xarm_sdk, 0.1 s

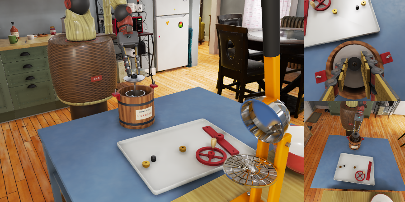R 480 82 1101, 51 -13 -85, -25 -97 0, 27. Base. Camera 1517 -452 1435, -79 48 -38, 53 85 -3
arm.set_servo_cartesian([480.1, 81.8, 1100.5, -179.8, -32.0, -14.6])
arm.set_gripper_position(173)
base.move(0.0, 0.0, 0.0)

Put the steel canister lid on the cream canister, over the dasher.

arm.set_servo_cartesian([480.4, 81.4, 1090.0, -179.7, -32.1, -14.6])
arm.set_gripper_position(107)
base.move(0.1, 0.0, 0.0)
